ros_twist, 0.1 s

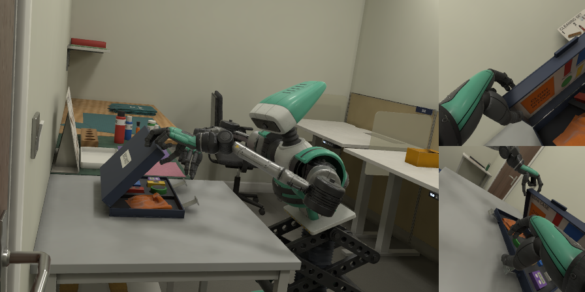R 515 -43 77, 21 42 -88, 42 78 47, 45, tips 15 17 124, 24 76 125, 6 77 125, -10 40 66, -21 39 60. L 692 214 210, 67 -25 -70, -66 24 -71, 54, tips 15 -11 124, 23 -78 125, 6 -82 125, -10 -40 66, -21 -39 59. Base. Camera 917 1695 541, -27 -94 -19, -96 25 12

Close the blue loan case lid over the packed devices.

right_twist: {linear: {x: 0.000, y: 0.000, z: 0.000}, angular: {x: 0.00, y: 0.00, z: 0.00}}
right_gripper: {position: 0.044}
right_thumb: {thumb_x: 0.000, thumb_y: 0.000, thumb_z: 0.000}
right_index: {index_x: 0.000, index_y: 0.000, index_z: 0.000}
right_middle: {middle_x: 0.000, middle_y: 0.000, middle_z: 0.000}
right_ring: {ring_x: 0.000, ring_y: 0.000, ring_z: 0.000}
right_little: {little_x: 0.000, little_y: 0.000, little_z: 0.000}
left_twist: {linear: {x: -0.121, y: 0.000, z: -0.170}, angular: {x: -0.14, y: -0.18, z: 0.08}}
left_gripper: {position: 0.055}
left_thumb: {thumb_x: 0.000, thumb_y: 0.000, thumb_z: 0.000}
left_index: {index_x: 0.000, index_y: 0.000, index_z: 0.000}
left_middle: {middle_x: 0.000, middle_y: 0.000, middle_z: 0.000}
left_ring: {ring_x: 0.000, ring_y: 0.000, ring_z: 0.000}
left_little: {little_x: 0.000, little_y: 0.000, little_z: 0.000}
cmd_vel: {linear: {x: 0.000, y: 0.000}, angular: {z: 0.00}}
